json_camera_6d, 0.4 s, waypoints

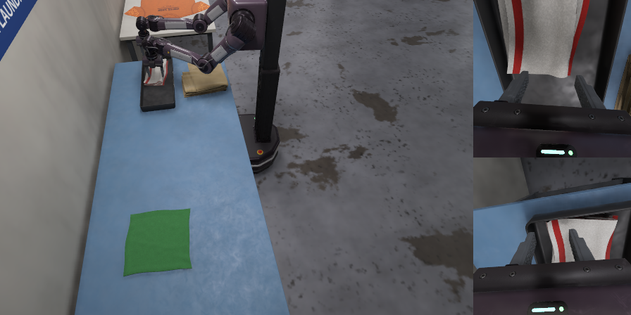R -601 -704 1829, -7 61 79, 99 -4 11, 52. L -505 -520 1685, -5 61 79, 100 0 6, 73. Base. Camera 1105, 0 -60 -80
{"right": {"position": [-0.601, -0.704, 1.829], "rotation": [-0.100, -0.793, 0.601, 0.993, -0.039, 0.114], "gripper": 0.052}, "left": {"position": [-0.505, -0.520, 1.685], "rotation": [-0.039, -0.796, 0.604, 0.998, -0.004, 0.060], "gripper": 0.073}, "base": [0.000, 0.000, 0.000]}

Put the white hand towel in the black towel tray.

{"right": {"position": [-0.596, -0.705, 1.826], "rotation": [-0.098, -0.791, 0.604, 0.994, -0.045, 0.102], "gripper": 0.060}, "left": {"position": [-0.510, -0.521, 1.686], "rotation": [-0.039, -0.796, 0.605, 0.998, -0.008, 0.054], "gripper": 0.077}, "base": [0.000, 0.000, 0.000]}
